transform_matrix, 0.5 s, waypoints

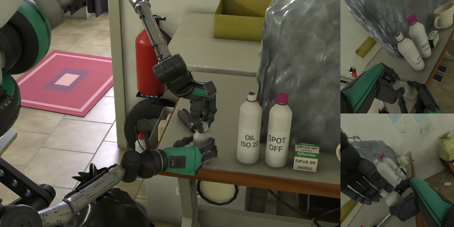R 519 264 63, 19 96 -19, 98 -19 2, 36, tips 17 21 124, 24 72 125, 6 72 125, -10 43 56, -22 42 51. L 521 272 110, 1 0 -100, -45 -89 0, 17, tips 21 -33 124, 20 -66 125, 3 -63 125, -13 -59 122, -28 -61 110. Camera 723 -959 872, -20 84 -50, 98 22 -1
right matrix: 0.021 0.981 0.191 0.519 0.188 -0.192 0.963 0.264 0.982 0.016 -0.188 0.063; gripper: 0.036; thumb: 0.017 0.021 0.124; index: 0.024 0.072 0.125; middle: 0.006 0.072 0.125; ring: -0.010 0.043 0.056; little: -0.022 0.042 0.051
left matrix: 0.892 -0.452 0.013 0.521 -0.452 -0.892 -0.003 0.272 0.013 -0.003 -1.000 0.110; gripper: 0.017; thumb: 0.021 -0.033 0.124; index: 0.020 -0.066 0.125; middle: 0.003 -0.063 0.125; ring: -0.013 -0.059 0.122; little: -0.028 -0.061 0.110

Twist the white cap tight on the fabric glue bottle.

right matrix: 0.018 0.983 0.183 0.518 0.187 -0.183 0.965 0.264 0.982 0.017 -0.187 0.063; gripper: 0.022; thumb: 0.017 0.057 0.111; index: 0.022 0.053 0.120; middle: 0.005 0.056 0.120; ring: -0.011 0.043 0.056
left matrix: 0.840 -0.542 0.012 0.520 -0.542 -0.841 -0.003 0.272 0.012 -0.003 -1.000 0.110; gripper: 0.002; thumb: 0.010 -0.063 0.109; index: 0.020 -0.045 0.117; middle: 0.005 -0.053 0.120; little: -0.027 -0.061 0.110
